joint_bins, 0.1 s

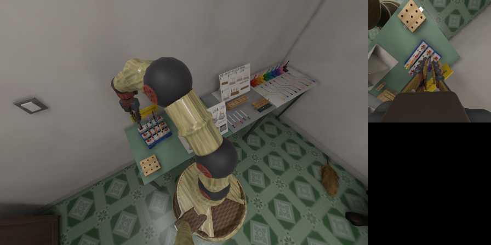R joints -11 12 26 87 2 55 -126, 606 126 313, 1 3 -100, 70 71 3, 9. Torso joints 249. Camera 36 151 969, 47 -33 -82, -58 -82 0

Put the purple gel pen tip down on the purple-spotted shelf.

131 133 128 123 126 127 124 16 128
